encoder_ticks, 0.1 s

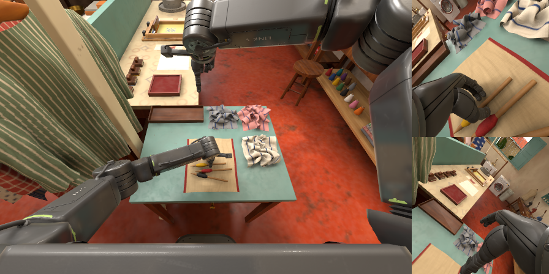R joints 115 14 -109 91 -103 69 -98, 568 21 1193, 0 0 -100, 100 0 0, 81, tips 13 -11 103, 20 89 104, 5 90 105, -9 34 56, -18 32 52. L joints 42 11 -77 78 26 -75 71, 462 -20 817, -30 -1 -95, -95 -3 30, 20, tips 13 -23 104, 20 -56 106, 6 -56 105, -8 -34 56, -18 -33 50. Torso joints 840. Base. Head 0 54. Camera 127 0 1500, 58 0 -82, 0 -100 0
3357,2202,808,3088,876,2833,936,81,13,-11,103,20,89,104,5,90,105,-9,34,56,-18,32,52,2530,2174,1167,2936,2340,1197,2851,20,13,-23,104,20,-56,106,6,-56,105,-8,-34,56,-18,-33,50,840,0,0,2048,2048,2668

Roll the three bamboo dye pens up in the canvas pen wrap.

3358,2202,809,3087,877,2834,935,81,13,-10,103,20,89,104,5,90,105,-9,34,56,-17,32,51,2557,2186,1145,2964,2360,1185,2874,22,13,-23,104,20,-59,106,6,-56,105,-8,-34,56,-18,-33,50,839,0,0,2048,2050,2667
